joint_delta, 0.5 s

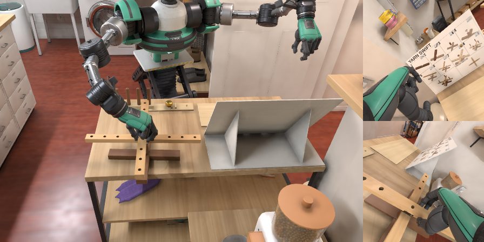R joints 90 44 -69 41 111 -86 -69, 622 -347 122, -5 4 -100, 40 92 1, 22, tips 14 29 124, 24 66 125, 6 66 124, -10 43 56, -22 41 51. L joints 101 49 -62 75 82 -84 3, 621 281 301, -1 0 -100, -93 37 1, 32, tips 16 -15 109, 16 -80 109, 6 -44 74, -10 -40 66, -22 -39 60. Torso joints 231. Base. Camera 1340 -564 757, -71 36 -61, 43 90 3

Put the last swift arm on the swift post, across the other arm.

R487505502510499517521485t504529488i498484494m500485494r500500500l500500500 L500500500500500500500501t500500500i500500500m500500500r500500500l501500499
